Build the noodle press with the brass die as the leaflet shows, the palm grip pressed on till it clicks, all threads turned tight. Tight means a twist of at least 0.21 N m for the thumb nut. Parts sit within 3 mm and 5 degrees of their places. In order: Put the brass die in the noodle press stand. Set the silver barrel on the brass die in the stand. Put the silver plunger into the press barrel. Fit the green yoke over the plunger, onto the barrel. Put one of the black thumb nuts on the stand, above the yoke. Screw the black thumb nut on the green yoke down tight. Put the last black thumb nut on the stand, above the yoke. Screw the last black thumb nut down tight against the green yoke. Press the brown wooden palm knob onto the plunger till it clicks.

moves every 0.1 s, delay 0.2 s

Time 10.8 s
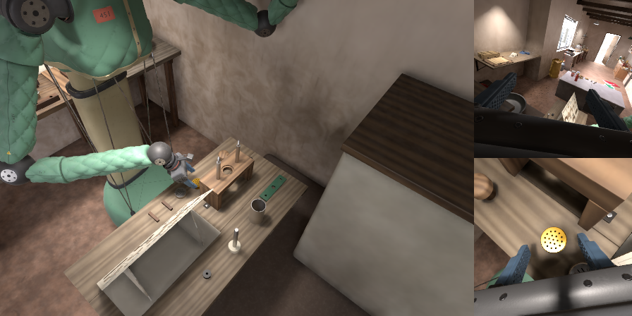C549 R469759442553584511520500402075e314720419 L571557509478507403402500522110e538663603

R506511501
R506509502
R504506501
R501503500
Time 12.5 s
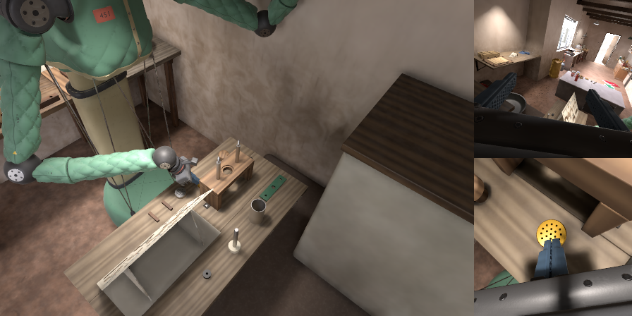C549 R473765443554584511519500402000e318722421 L571557509478507403402500522110e538663603

R499495500
R499485501
R500473502500503500500
R499464503500510500500e508509515
R499466504500513500500
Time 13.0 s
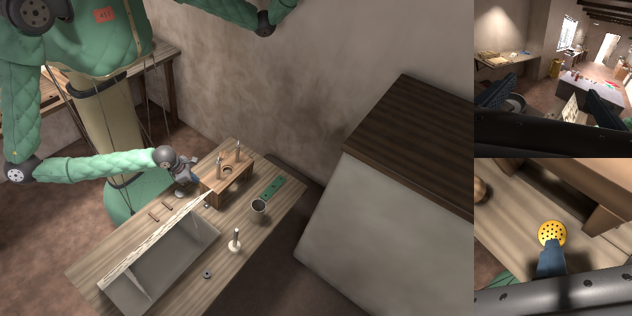C549 R473763443554584511519500402000e318722421 L571557509478507403402500522110e538663603

R499475504500511500500
R500483503500508500500
R499487501500506500500e509500498
R500486502500506500500e512493479
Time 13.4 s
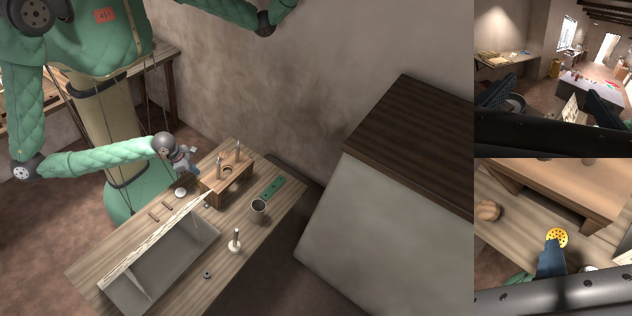C549 R473750445555584503505501400000e319725427 L571557510478507403402501522110e539663603

R502484503499506500500e520478446
R500486503500506500500e527463422
R500487502500505500500e533455418
R499490501501505500500e535454428
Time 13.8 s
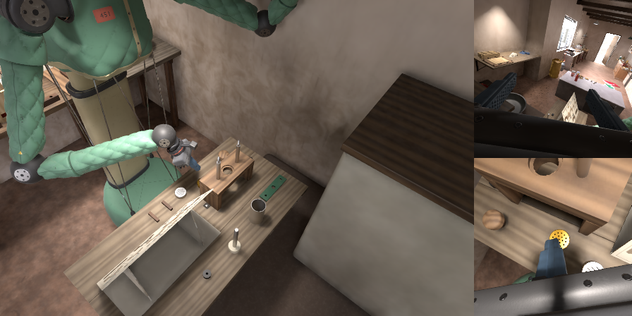C549 R474745446554584498496500400000e323722419 L571557509478507403402500522110e538663603

R500490501500505500500e537455438
R500490501500505500500e537458449
R500490501501505500500e537459456
R499490501501505501500e534465466
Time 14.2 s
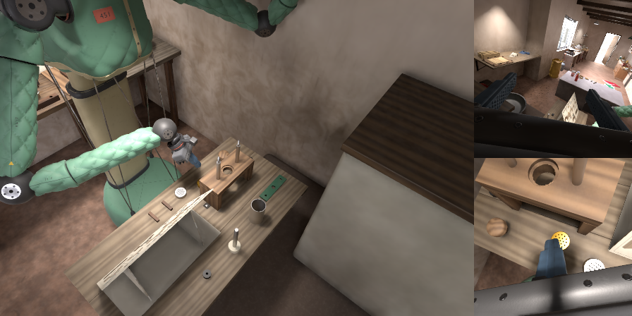C549 R474741447554584493488500401000e334704389 L571557509478507403402500522110e538663603

R500490500501505501500e532469473
R503487501500507500500e534474480
R510481500500512500500e540483489
R519476501500517500500e545496501
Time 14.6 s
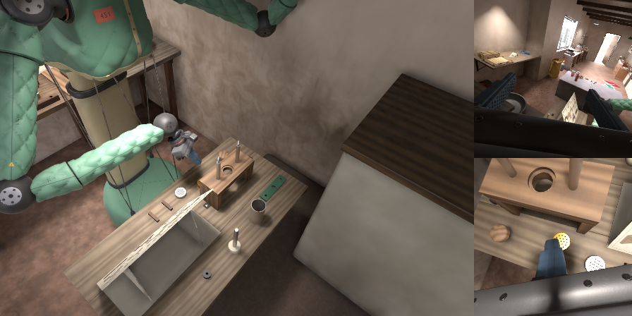C549 R475737447553584490480500402000e347689374 L571557509478507403402500522110e538663603

R527478502500520501500e546509513
R532482500500520501500e546513520
R533487498500519500500e543512521
R531490496500517500500e540507517
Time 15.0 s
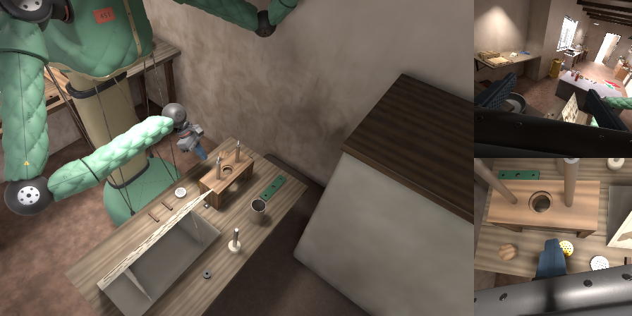C549 R482729447550584478459500409000e363687373 L571557509478507403402500522110e538663603

R525495495500513500500e536495507
R518500494500507500500e529486498
R512504494500503499500e520485494
R507505494e512489495
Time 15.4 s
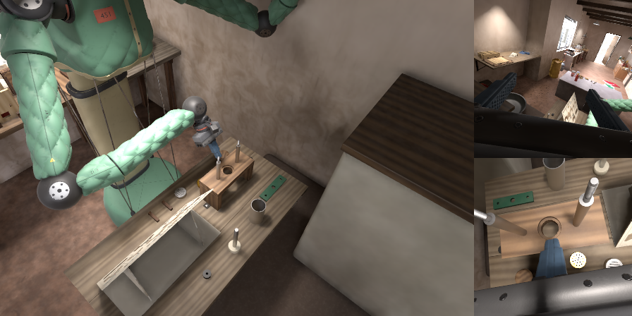C549 R495726446542584467439500421000e379689378 L571557509478507403402500522110e538663603

R502502497
hold
hold
hold
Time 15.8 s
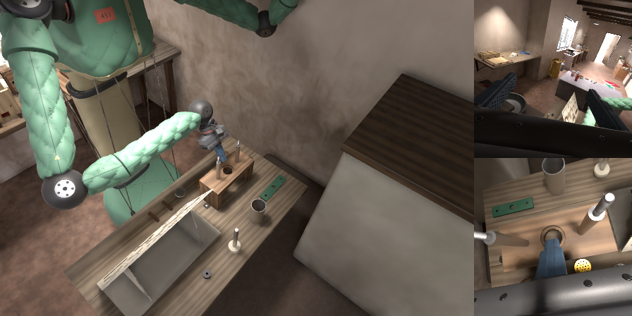C549 R500727443542584466436501423000e384684376 L571557509478507403402500522110e539662603

R492502501500501500510
R483506503500503500527e496502501
R471513505500505500500e496495495
R462518507499506500527e496491491
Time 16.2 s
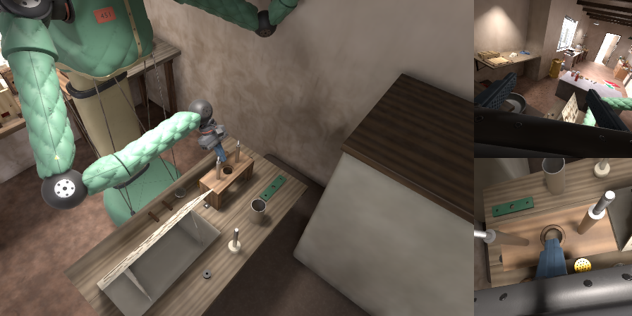C549 R499728444542584466436501423000e383685376 L571557509478507403402500522110e538663603

R458525507499507500500e501484488
R461530507500508500520e511477487
R469536504500508500500e520475490
R476540503500507500507e525480495
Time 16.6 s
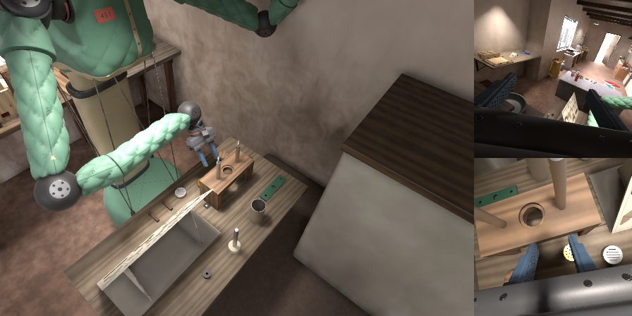C549 R485736447539584462430500429048e381681373 L571557509478507403402501522110e538663603

R486536499500505500500e522486499
R493531497500503501500e518491501
R498521495500502501500e512494502
R500514496e507497501
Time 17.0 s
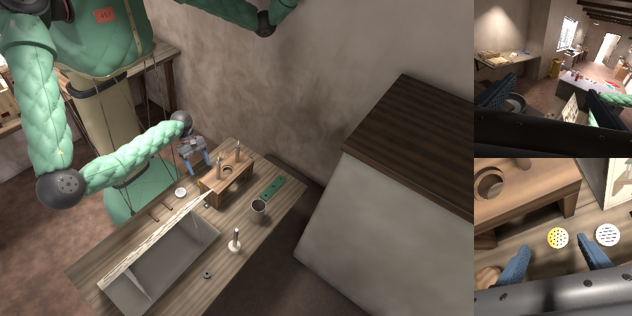C549 R475752448536583458423500436075e388673370 L571557509478507403402500522110e538663603

R501505496
hold
hold
R499499500
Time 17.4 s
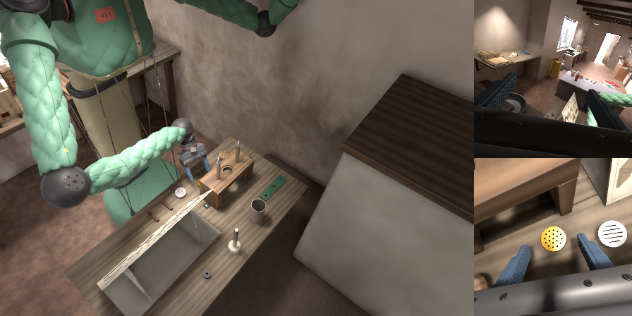C549 R475759446534584457422500437075e391672370 L571557509478507403402500522110e538663603

R499500500
R501505498
R503511495e504500501
R504515493501500500500e505499501
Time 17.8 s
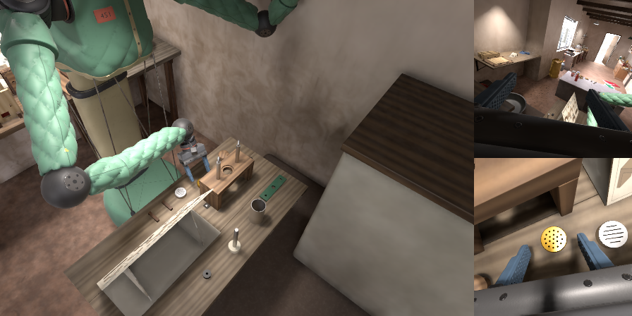C549 R475759446534584457422500437075e391672370 L571557509478507403402500522110e538663603

R505514493e506499502
R504512494e505499502
R503509496e505500502
R501504497
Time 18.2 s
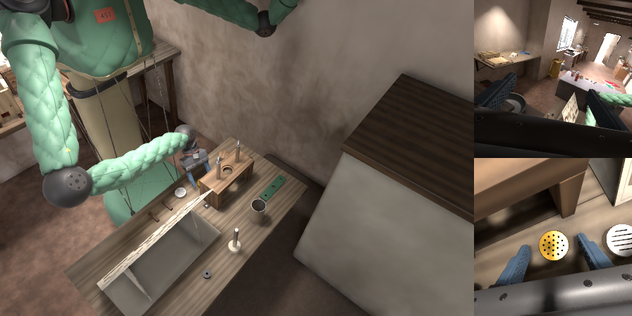C549 R478765443534584458422500437075e392672370 L571557509478507403402500522110e538663603

hold
hold
hold
R499499500500500500460
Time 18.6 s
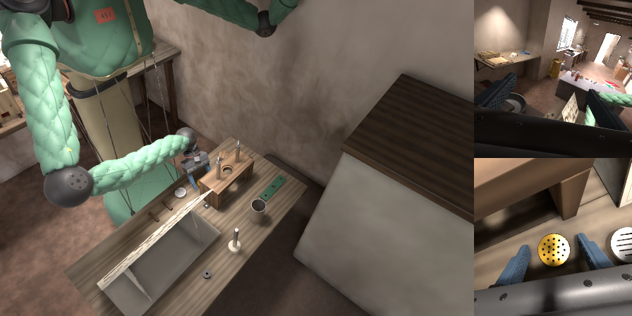C549 R478767442534584458422500437075e393672371 L571557509478507403402500522110e539663603

R499499500500500500460
R499499500500500500460
hold
R498499500500500499460
R498499500500500499490
R499498500500500500490
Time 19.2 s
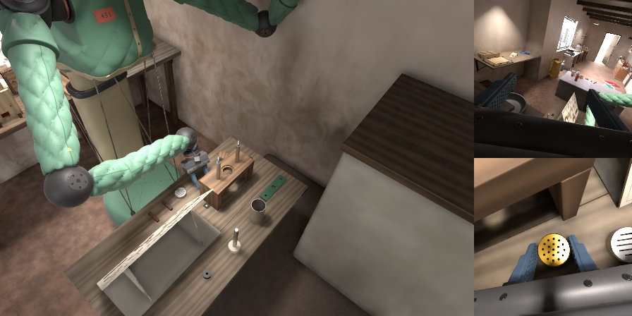C549 R478767442534584458422500437049e393672371 L571557509478507403402500522110e538663603

R499491501500500500490
R500480502
R500467505500498500500e507485494
R501457509500496500500e511481494
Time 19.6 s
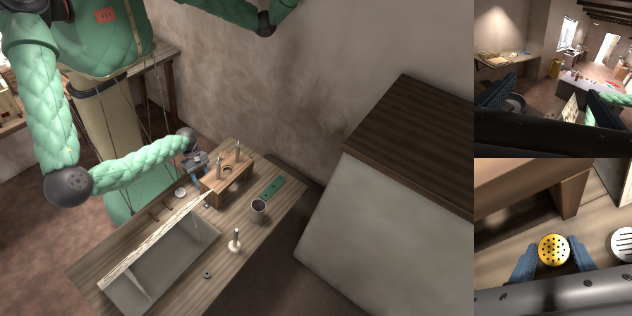C549 R478766443534584458422500437049e393671370 L571557509478507403402500522110e538663603

R503449514500495500500e513479494
R504449516500495500500e515480496
R507446516500494500500e518476496
R510450513500494500500e518477497
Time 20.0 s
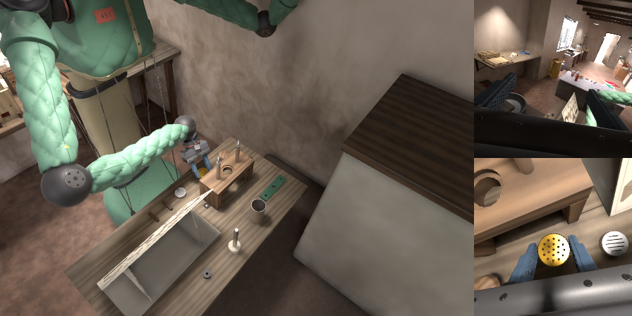C549 R479750446536584460425500434049e395665367 L571557509478507403402500522110e538663604

R516456508500494500500e517477498
R521467501500494499500e515478498
R528480493500494499500
R529494487500495500500
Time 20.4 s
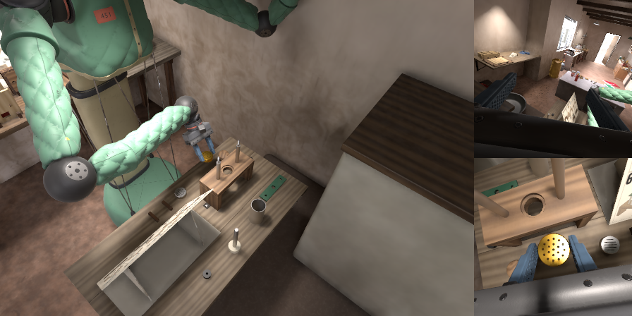C549 R484731452539584463431500427049e402655366 L571557509478507403402500522110e538663603

R524501486
R517504489
R511506492
R507506494e504499502
